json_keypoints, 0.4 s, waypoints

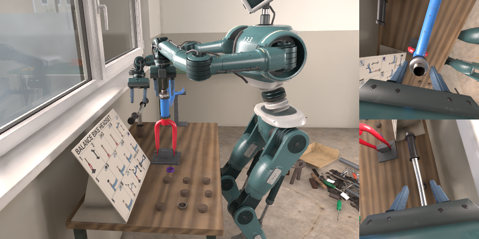R 577 -314 209, 10 45 -89, 97 -23 -1, 56. L 458 -29 319, -2 -2 -100, -99 16 2, 56. Base. Camera 562 1264 662, -12 -93 -34, -99 14 -2
{"right": {"points": [565.6, -367.8, 315.8, 540.5, -305.2, 209.6, 614.4, -322.8, 208.9]}, "left": {"points": [460.6, -27.0, 438.5, 420.2, -23.1, 319.3, 495.4, -35.7, 317.8]}, "base": [0.0, 0.0, 0.000]}

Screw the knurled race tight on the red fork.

{"right": {"points": [565.8, -367.9, 315.8, 540.7, -305.2, 209.6, 614.6, -322.9, 208.9]}, "left": {"points": [460.4, -27.4, 438.5, 419.8, -26.9, 319.4, 495.8, -32.0, 317.8]}}
